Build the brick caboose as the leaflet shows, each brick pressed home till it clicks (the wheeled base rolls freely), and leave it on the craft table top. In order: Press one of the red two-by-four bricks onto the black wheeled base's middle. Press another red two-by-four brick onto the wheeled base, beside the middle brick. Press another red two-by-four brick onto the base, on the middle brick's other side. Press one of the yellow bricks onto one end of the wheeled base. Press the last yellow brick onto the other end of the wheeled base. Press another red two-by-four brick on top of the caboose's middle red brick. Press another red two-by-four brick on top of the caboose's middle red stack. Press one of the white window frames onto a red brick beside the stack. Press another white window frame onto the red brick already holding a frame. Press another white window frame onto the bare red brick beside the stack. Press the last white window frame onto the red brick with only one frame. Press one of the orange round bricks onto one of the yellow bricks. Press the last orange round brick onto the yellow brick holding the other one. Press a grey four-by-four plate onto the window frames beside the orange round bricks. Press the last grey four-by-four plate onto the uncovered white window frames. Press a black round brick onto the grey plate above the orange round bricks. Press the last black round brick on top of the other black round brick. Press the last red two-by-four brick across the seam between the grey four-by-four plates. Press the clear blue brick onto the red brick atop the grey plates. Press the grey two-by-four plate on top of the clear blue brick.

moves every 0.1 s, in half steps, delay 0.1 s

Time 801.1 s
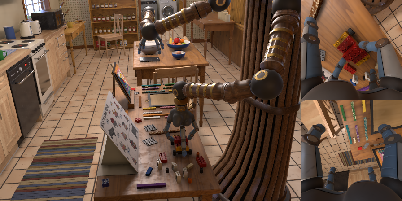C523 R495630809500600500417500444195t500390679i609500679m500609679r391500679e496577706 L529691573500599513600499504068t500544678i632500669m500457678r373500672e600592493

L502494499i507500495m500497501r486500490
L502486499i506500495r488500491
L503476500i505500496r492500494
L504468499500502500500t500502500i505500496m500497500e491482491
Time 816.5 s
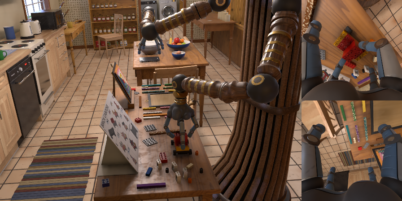C523 R495630809500600500417500444195t500390679i609500679m500609679r391500679e496577706 L530687573501600500600499499067t500544679i620500676m500457678r383500676e599597497

Li519500488m500497501r483500491
L503496498t500501500i516500489r480500488
L503492498t500501500i513500490r483500488
L502484499i509500493
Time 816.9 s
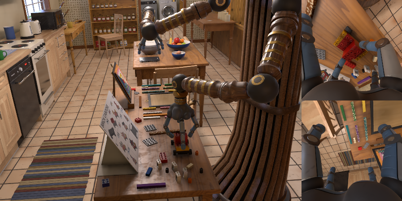C523 R495630809500600500417500444195t500390679i609500679m500609679r391500679e496577706 L530686573501600500600499499071t500545679i637500664m500455679r363500665e599597497

L502472499i507500495m500499500r494500495
L496462491500498500500t500495500m500505500r496500496
L484452477500494500500t500489500i501500499m500511500e491476487
L469458456500490500500t500489500m500511500e491472484
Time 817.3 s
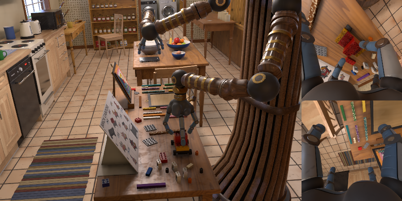C523 R495630809500600500417500444195t500390679i609500679m500609679r391500679e496577706 L528678571501600500600499501063t500541679i644500659m500458679r355500659e598594495

L452478436500486500500t500489500m500512500e496480488
L445496426500486500500t500489500m500512500e497486492
L443502423501486502500t500498499m500504499e495486493
L442502421501486502500t500490496i499500501m500514494r505500504e492488496
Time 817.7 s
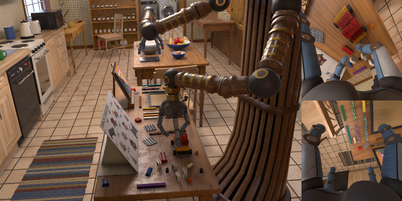C523 R495630809500600500417500444195t500390679i609500679m500609679r391500679e496577706 L516676556501600500599499511037t500528679i644500659m500471679r354500657e598590492

L443502423500484503500t500497500i502500498m500503500r499500500e487488499
L447508428500486503500t500495498i501500499m500508497r501500501
L453516433498488501500t500491495i498500502m500515492r505500504
L464528449498488501500t500502501i502500498m500497501r499500499
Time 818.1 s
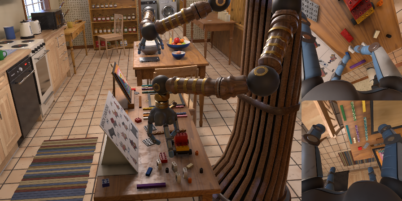C523 R495630809500600500417500444195t500390679i609500679m500609679r391500679e496577706 L505677541501600501598499521026t500524677i644500660m500478676r355500658e596588492

L478536469500492503500t500497500i501500499m500504499r502500502
L491536484500496503500t500493497i498500502m500509496r506500505
L499526496t500504502i503500497m500493503r498500498
L503512498t500500501i502500498m500500501r499500500
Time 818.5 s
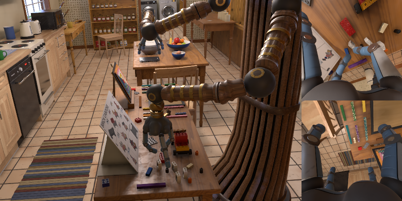C523 R495630809500600500417500444195t500390679i609500679m500609679r391500679e496577706 L500685535500600501597500526010t500517674i641500662m500487672r360500663e594591495

Lt500508505i505500496m500488507r494500495
hold
L503500500
hold
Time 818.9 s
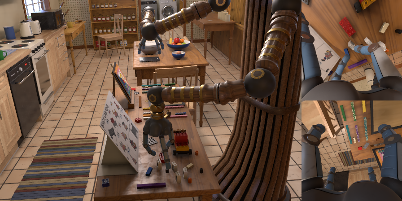C523 R495630809500600500417500444195t500390679i609500679m500609679r391500679e496577706 L500686535500600500597500526029t500525679i645500659m500476679r355500658e594591495

L503502500i502500498
L502508499
L502518499e490500507
L502526499
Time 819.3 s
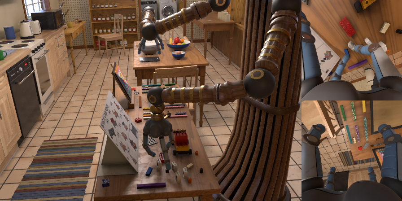C523 R495630809500600500417500444195t500390679i609500679m500609679r391500679e496577706 L500688535500600500597500526030t500525679i644500659m500476679r354500658e594592496

L500530497500502500500
L503534498
L503530498
L503524498
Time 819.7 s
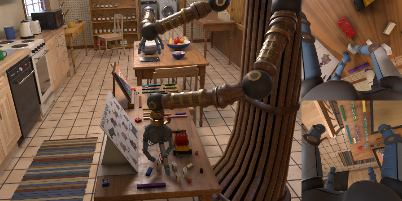C523 R495630809500600500417500444195t500390679i609500679m500609679r391500679e496577706 L500695535500600500597500525030t500525679i644500659m500476679r354500658e593594498

L502518499
L503512500
hold
L502500499
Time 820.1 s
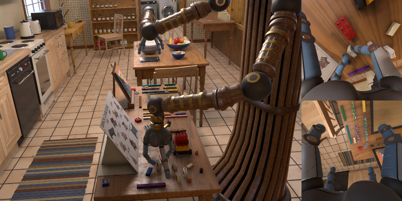C523 R495630809500600500417500444195t500390679i609500679m500609679r391500679e496577706 L500698535500600500597500525030t500525679i644500659m500476679r354500658e593596500

Lt500497500i502500498m500503500
Lt500495500m500505500
Lt500495500m500505500
Lt500495500m500506500
Lt500495500m500506500
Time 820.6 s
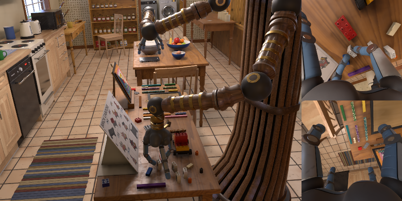C523 R495630809500600500417500444195t500390679i609500679m500609679r391500679e496577706 L500698535500600500597500525021t500520679i643500660m500480679r354500658e593596500

Lt500495500m500506500
Lt500495500m500506500
Lt500498499m500504498
Lt500493496i500500499m500511493r504500503
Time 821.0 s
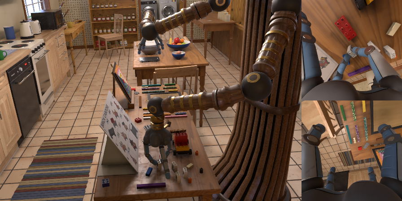C523 R495630809500600500417500444195t500390679i609500679m500609679r391500679e496577706 L500698535500600500597500525012t500516680i643500660m500484681r354500658e593596500

Lt500489492i496500503m500518488r508500506
Lt500487492i493500506m500519488r508500506
L504494499t500487492i493500505m500519489r508500506
L504488499i495500504r508500506
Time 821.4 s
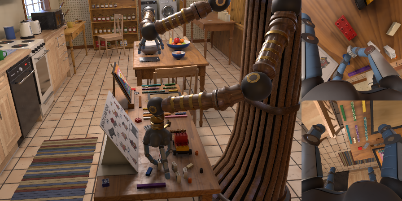C523 R495630809500600500417500444195t500390679i609500679m500609679r391500679e496577706 L500698535500600500597500525010t500515678i635500667m500486678r362500664e594596499

L502482499i496500503r508500505
L502476499i494500504r508500505
L502470499i497500502r508500505e493484493
L502464499r508500505e493480490
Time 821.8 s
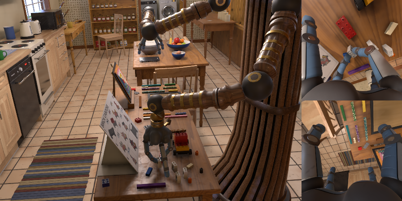C523 R495630809500600500417500444195t500390679i609500679m500609679r391500679e496577706 L500694535500600500597500525010t500515678i629500671m500486679r371500670e594594498

L502462499i499500501r509500505
L503466500i498500501r509500504
L504474499
L503482498
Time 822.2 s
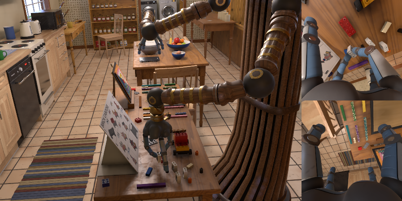C523 R495630809500600500417500444195t500390679i609500679m500609679r391500679e496577706 L500687535500600500597500525010t500515678i627500672m500486679r382500675e594591495

L502490499i498500501r502500501
Li497500502
hold
hold
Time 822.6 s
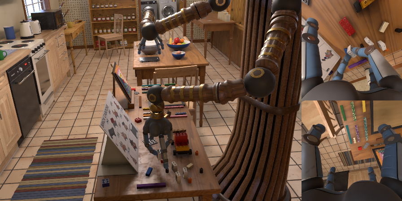C523 R495630809500600500417500444195t500390679i609500679m500609679r391500679e496577706 L500685535500600500597500525010t500515678i625500673m500486679r384500677e594591495

L503484500i500500499
L505468504500502500500
L515456514500506500500i500500499e496480488
L525452529500506500500i495500502
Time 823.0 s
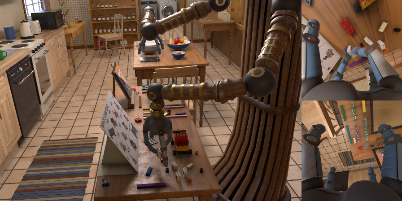C523 R495630809500600500417500444195t500390679i609500679m500609679r391500679e496577706 L500680535500600500597500524010t500515678i623500673m500486679r385500677e594588493

L539458548500508500500i493500503
L549468563500508500500
L556480573500508500500i496500502e504506502
L557488575500510497500e499506506
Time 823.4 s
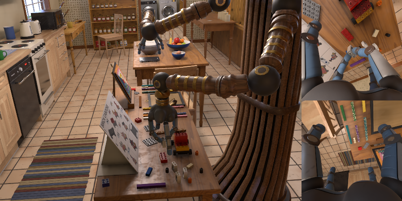C523 R495630809500600500417500444195t500390679i609500679m500609679r391500679e496577706 L509672547499600500598501518010t500515678i617500676m500486679r385500677e597588491

L557492575500510497500e497510507
L557492575502508499500e497512510
L557492575502508499500
L557490575502510499500
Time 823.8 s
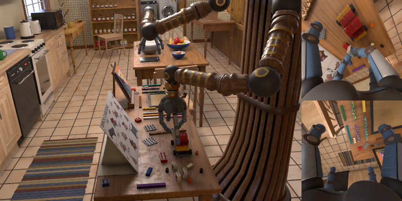C523 R495630809500600500417500444195t500390679i609500679m500609679r391500679e496577706 L521670564499600500599501511010t500515678i616500677m500486679r385500677e597590493

L557494570500510500500
L548500561500508500500e485514518
L539510548e487514516
L529518534
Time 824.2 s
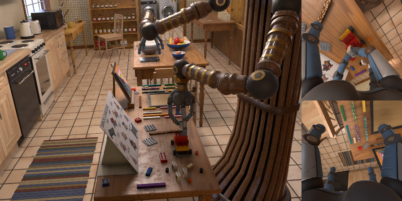C523 R495630809500600500417500444195t500390679i609500679m500609679r391500679e496577706 L532670578499600499600501505010t500515678i616500677m500486679r385500677e596594496

L518518519502502499500
L507514507
L503506500
hold
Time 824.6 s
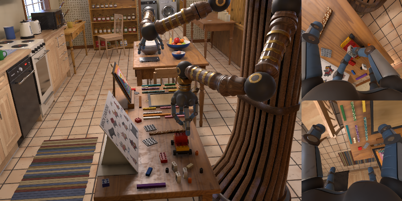C523 R495630809500600500417500444195t500390679i609500679m500609679r391500679e496577706 L535673582499600500600501504010t500515678i616500677m500486679r385500677e596596498

hold
L503504500
L504510499
L504518499
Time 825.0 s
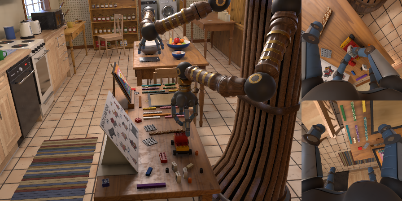C523 R495630809500600500417500444195t500390679i609500679m500609679r391500679e496577706 L535675582500600500600500504010t500515678i616500677m500486679r385500677e596597498

L504522499
L504526499
L502528499
L502524499
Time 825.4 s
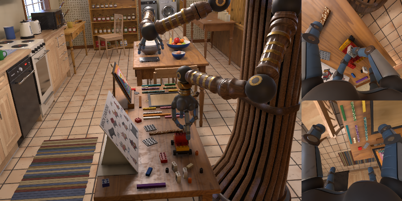C523 R495630809500600500417500444195t500390679i609500679m500609679r391500679e496577706 L535681582500600500600500504010t500515678i616500677m500486679r385500677e597599499

L503518498
L503510498
L503506500
L502504499
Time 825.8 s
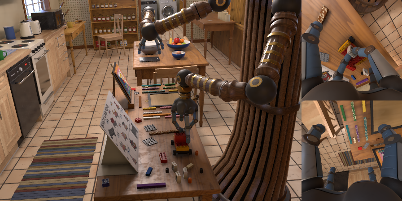C523 R495630809500600500417500444195t500390679i609500679m500609679r391500679e496577706 L535684582500600500600500504010t500515678i616500677m500486679r385500677e598600500

L501502494
L503502493
hold
L503502500
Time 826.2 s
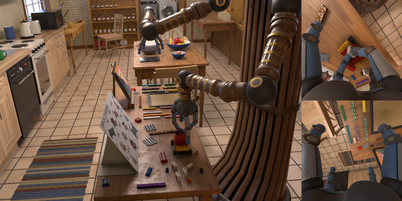C523 R495630809500600500417500444195t500390679i609500679m500609679r391500679e496577706 L535684582500600500600500504010t500515678i616500677m500486679r385500677e599600499

L503502500
L502502499
L502502499e491494501
L503504498
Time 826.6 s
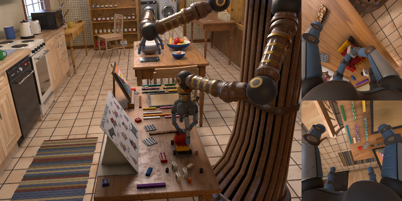C523 R495630809500600500417500444195t500390679i609500679m500609679r391500679e496577706 L535685582500600500600500504010t500515678i616500677m500486679r385500677e598600499

L503506498
hold
hold
hold
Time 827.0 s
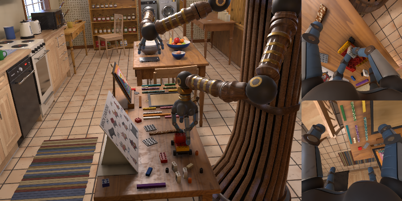C523 R495630809500600500417500444195t500390679i609500679m500609679r391500679e496577706 L535686582500600500600500504010t500515678i616500677m500486679r385500677e598600499

L502504499
hold
L503504500
hold
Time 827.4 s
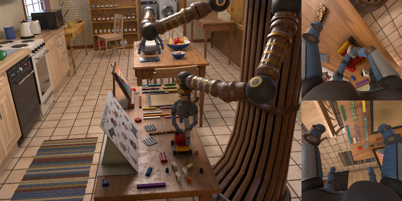C523 R495630809500600500417500444195t500390679i609500679m500609679r391500679e496577706 L535686582500600500600500504010t500515678i616500677m500486679r385500677e598600500

hold
hold
hold
L503504498
L503506498
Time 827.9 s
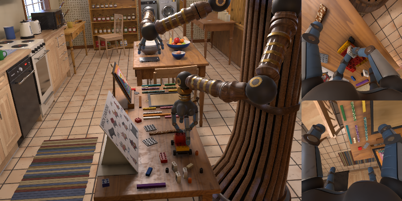C523 R495630809500600500417500444195t500390679i609500679m500609679r391500679e496577706 L535686582500600500600500504010t500515678i616500677m500486679r385500677e598600499

L503508500
L503508500
hold
L502504499
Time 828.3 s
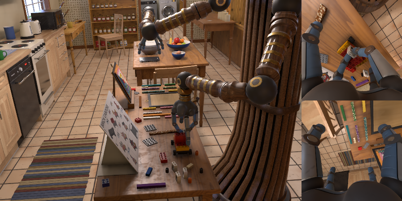C523 R495630809500600500417500444195t500390679i609500679m500609679r391500679e496577706 L535686582499600500600501504010t500515678i616500677m500486678r385500677e598600500

L502502499
L502500499
hold
L502500499
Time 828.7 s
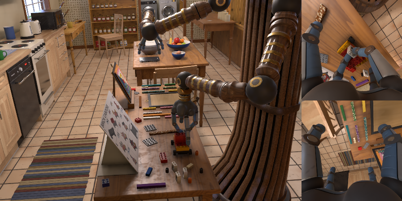C523 R495630809500600500417500444195t500390679i609500679m500609679r391500679e496577706 L535686582500600500600500504010t500515678i616500677m500486678r385500677e598600500

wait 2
Lt500493496m500509495
Lt500499500m500501500
Lt500501500m500499500
Lt500501500m500498500
Lt500502499m500498499
Lt500502499m500497499
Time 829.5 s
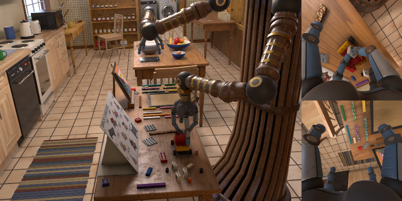C523 R495630809500600500417500444195t500390679i609500679m500609679r391500679e496577706 L535686582500600500600500504014t500518679i616500677m500484679r385500677e598600500

Lt500502499
hold
L504496499t500500501i512500494m500498501r487500494
L504490499t500500501i519500489r479500489
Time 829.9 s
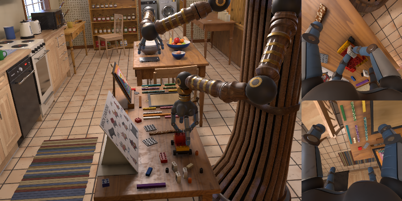C523 R495630809500600500417500444195t500390679i609500679m500609679r391500679e496577706 L535686582500600500600500504019t500520678i618500676m500481678r382500676e598600500

L502480499i523500485r480500488
L502470499t500501500i516500489r485500489
L497460482499496498500t500505500i511500492m500495500r489500491
L487454453499490498500i507500495r491500493
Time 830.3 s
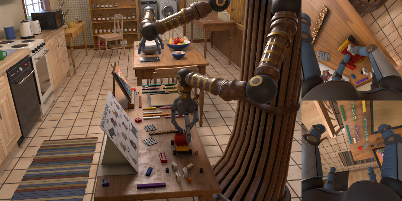C523 R495630809500600500417500444195t500390679i609500679m500609679r391500679e496577706 L535680580500600500600500505021t500521679i641500662m500480679r360500662e598598498

L479462425500486500500i505500496
L473480406500484500500r498500498e527472466
L469496400500484500500e527474469
L467502398500484500500i501500499r499500499e526480474
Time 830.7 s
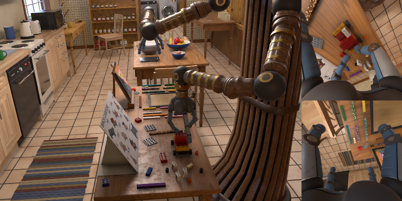C523 R495630809500600500417500444195t500390679i609500679m500609679r391500679e496577706 L528675561500600500599500517029t500524679i645500658m500476679r355500659e604592491

L469502400500486500500r499500499e524484478
L469500400500486500500e519486482
L471508403500484500500e514488485
L475518412500486500500
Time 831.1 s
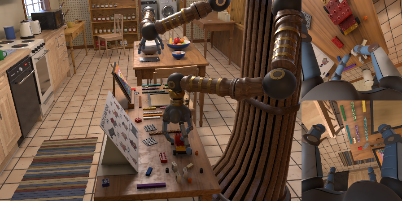C523 R495630809500600500417500444195t500390679i609500679m500609679r391500679e496577706 L522676542501600500596499526029t500524679i646500658m500476679r354500658e608590487

L482528432498490501500
L490540458498492501500
L496538481
L500526493
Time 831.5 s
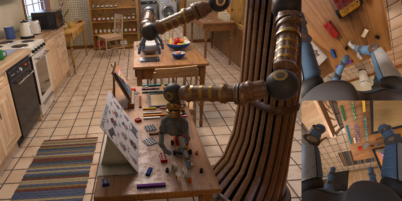C523 R495630809500600500417500444195t500390679i609500679m500609679r391500679e496577706 L518683530501600501594499534029t500524679i646500657m500476679r354500658e610590486

L502514499
hold
hold
L503498498
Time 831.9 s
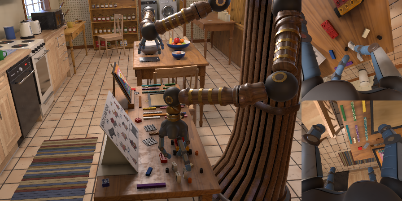C523 R495630809500600500417500444195t500390679i609500679m500609679r391500679e496577706 L518686529501600500594499533029t500524679i646500657m500476679r354500658e611592488

hold
hold
L502506499
L502514499
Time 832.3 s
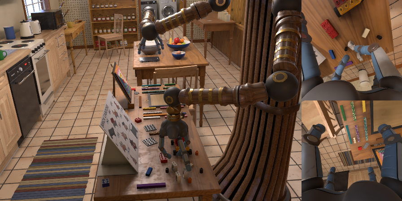C523 R495630809500600500417500444195t500390679i609500679m500609679r391500679e496577706 L518686529501600500594500533029t500524679i646500657m500476679r354500658e611592487

L502522499501498502500
L500528497e496508508
L502532496
L502532496498498501500
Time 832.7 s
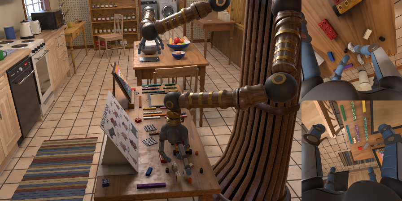C523 R495630809500600500417500444195t500390679i609500679m500609679r391500679e496577706 L517692529500600500594500534029t500524679i646500657m500476679r354500658e610594489

L502528499
L502522499
L503514500
L504508499
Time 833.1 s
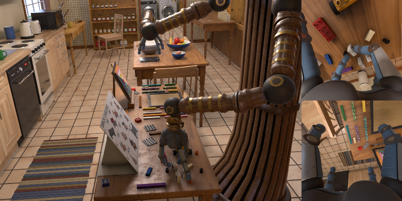C523 R495630809500600500417500444195t500390679i609500679m500609679r391500679e496577706 L517698529500600500594500535029t500524679i646500657m500476679r354500658e610597491

hold
L502500499
Lt500498500m500502500
Lt500495500m500505500
hold
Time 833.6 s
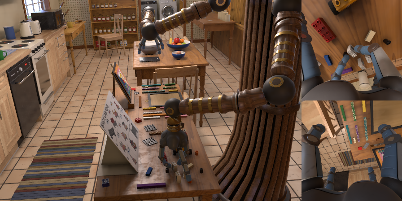C523 R495630809500600500417500444195t500390679i609500679m500609679r391500679e496577706 L517698529500600500594500535029t500524679i646500657m500476679r354500658e610597491

Lt500495500m500505500
Lt500495500m500505500
Lt500495500m500505500
Lt500495500m500505500
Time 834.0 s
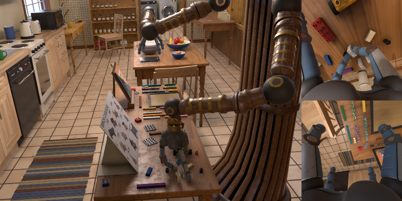C523 R495630809500600500417500444195t500390679i609500679m500609679r391500679e496577706 L517698529500600500594500535015t500517679i646500657m500482679r354500658e610597491

Lt500499500m500501500
Lt500495497i498500502m500508495r502500502
Lt500491494i493500506m500515491r507500506
Lt500487492m500520488r508500506
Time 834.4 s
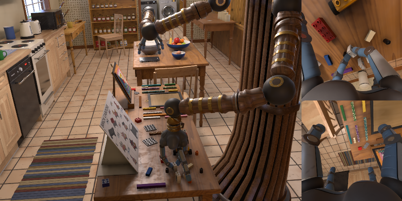C523 R495630809500600500417500444195t500390679i609500679m500609679r391500679e496577706 L517698529500600500594500535012t500515679i645500658m500484679r355500658e610597491

L503494498i492500506m500518489r508500506
L503488498i492500506m500519489r508500506
L502482499i492500506r508500505
L503478500i492500505m500518489r508500505
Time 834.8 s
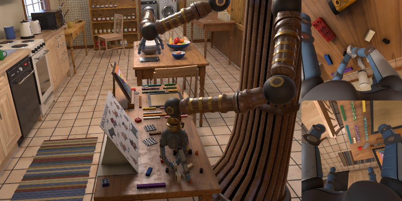C523 R495630809500600500417500444195t500390679i609500679m500609679r391500679e496577706 L517697528500600500594500535010t500515678i636500666m500485678r365500666e611596491

L503470500i492500505r508500505e496486491
L503464500i492500505r508500505e495482489
L503462500i492500505r508500505e496484491
L502466499i492500505r509500504e495486493
